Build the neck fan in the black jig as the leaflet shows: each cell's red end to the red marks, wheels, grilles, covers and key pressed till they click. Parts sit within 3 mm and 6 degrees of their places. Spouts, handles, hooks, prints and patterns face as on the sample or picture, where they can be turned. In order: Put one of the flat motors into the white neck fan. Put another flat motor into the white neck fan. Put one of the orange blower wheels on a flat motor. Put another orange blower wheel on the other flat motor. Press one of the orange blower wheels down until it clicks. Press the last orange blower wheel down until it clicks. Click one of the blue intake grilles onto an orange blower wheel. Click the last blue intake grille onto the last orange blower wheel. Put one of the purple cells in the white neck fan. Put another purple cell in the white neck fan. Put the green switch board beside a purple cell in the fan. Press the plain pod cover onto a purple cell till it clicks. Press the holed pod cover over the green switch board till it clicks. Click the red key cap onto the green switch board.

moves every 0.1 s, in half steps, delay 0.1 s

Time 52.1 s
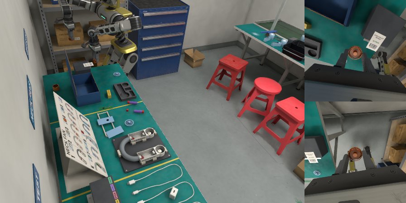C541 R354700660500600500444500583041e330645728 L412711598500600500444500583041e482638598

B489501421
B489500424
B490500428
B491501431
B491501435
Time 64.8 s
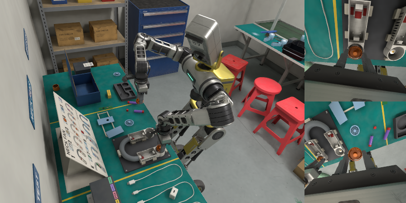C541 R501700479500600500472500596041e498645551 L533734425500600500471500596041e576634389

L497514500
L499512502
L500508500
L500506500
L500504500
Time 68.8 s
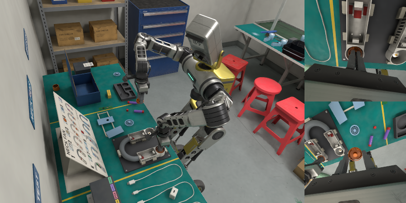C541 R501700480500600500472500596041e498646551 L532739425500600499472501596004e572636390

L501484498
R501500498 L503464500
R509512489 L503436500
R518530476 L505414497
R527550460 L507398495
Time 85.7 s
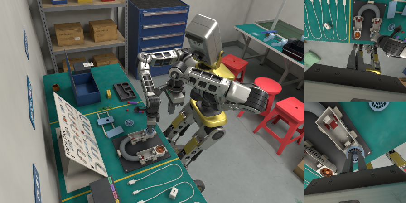C541 R518736456500600500498500600015e503663524 L537667422500600500472500596004e603619395

R500514500
R500520500
R500526500
R500530500
R500532500
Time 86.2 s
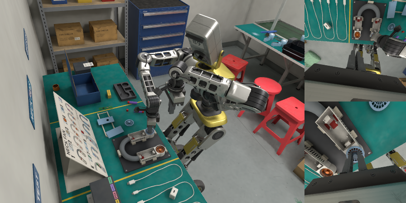C541 R518737456500600500498500600015e503664524 L537666423500600500472500596004e603619395

hold
R500530500
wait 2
R500514500
R500502500501500498510
R500500500
hold
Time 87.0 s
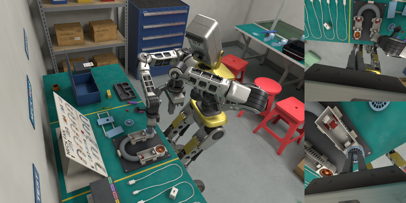C541 R518737456500600500498500600019e503664524 L537667422500600500471500596004e603619395

hold
R500500500
R500498500
R500494500
R500482500
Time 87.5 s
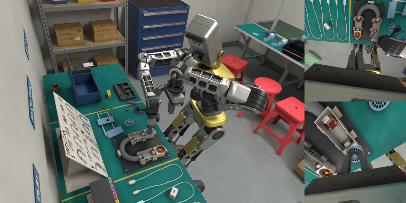C541 R518737456500600501498499600025e503664524 L537667422500600500472500596004e603619395

R495472503e499476507
R473468519
R446472537500500500504
R425486552
R417500558
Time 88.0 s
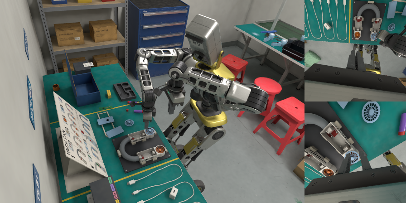C541 R510730461500600500498500600029e501659529 L537667422500600500472500596004e603619395

R416506559
R417508558
R429516550500500500500
R446522537
R467522522
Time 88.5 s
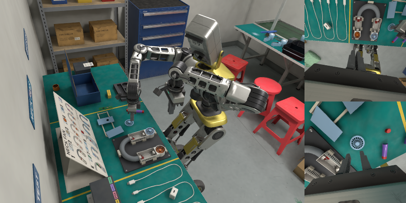C541 R490732476501600500498500600029e496661545 L537667422500600500472500596004e603619395

R486520509
R497514503
R500508500
hold
hold
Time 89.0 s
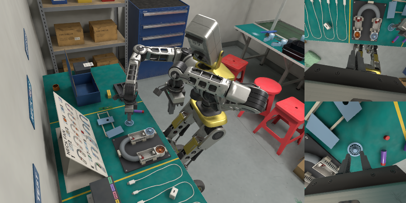C541 R487736478500600500498500600029e496663547 L537667422500600500472500596004e603619395

R500500500
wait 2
R498524499
R498544499499500502500
R500542500
R500524500
R500514500
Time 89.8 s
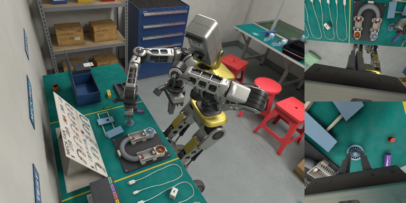C541 R487743478500600500498500600029e495667546 L537667422500600500472500596004e603619395

R500510500
R500506500
R500504500
hold
R500500500500500500480
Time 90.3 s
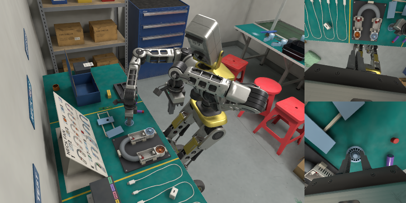C541 R487745478500600500498500600029e495668546 L537667422500600500472500596004e603619395

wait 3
R500500500500500500494
hold
hold
R500484500
R500466500
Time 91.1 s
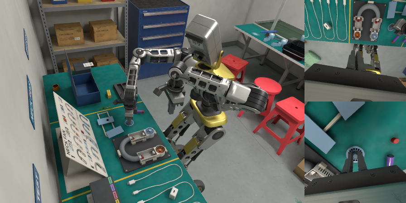C541 R487745478500600500498500600015e495668546 L537667422500600500472500596004e603619395

R500440500
R500422500
R500418500
R500430500
R500450500e504468501
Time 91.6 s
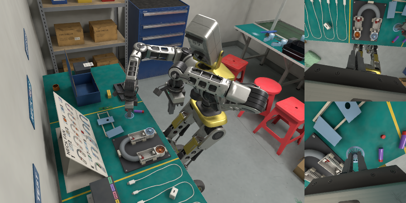C541 R487727478500600500498500600015e496660548 L537667422500600500472500596004e603619395

R500468500
R500484500
hold
hold
hold
B499500504
